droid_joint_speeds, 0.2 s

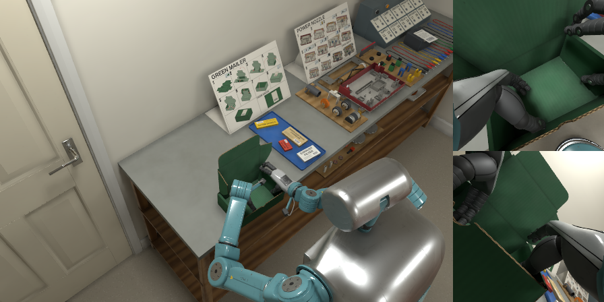R joints 33 31 -60 121 -35 -78 68, 522 -133 66, 63 -12 -77, 77 -1 63, 92, tips 29 -6 125, 21 101 126, 4 102 125. L joints 56 13 -52 93 40 -91 63, 500 8 33, -35 -28 -89, -93 1 36, 72, tips 15 -3 124, 21 -91 125, 5 -88 124. Torso joints 271. Base. Camera -58 605 1336, 49 -42 -76, -66 -76 0

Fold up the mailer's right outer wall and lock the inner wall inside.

[0.04, 0.09, 0.04, 0.10, 0.23, 0.04, -0.12, 0.00, -0.022, -0.004, -0.005, 0.000, 0.000, 0.000, 0.000, 0.000, 0.000, 0.00, 0.02, 0.01, 0.01, 0.01, 0.00, -0.01, 0.09, 0.000, 0.000, 0.000, 0.000, 0.000, 0.000, -0.009, -0.002, -0.001, 0.000, 0.000, 0.000, 0.00]
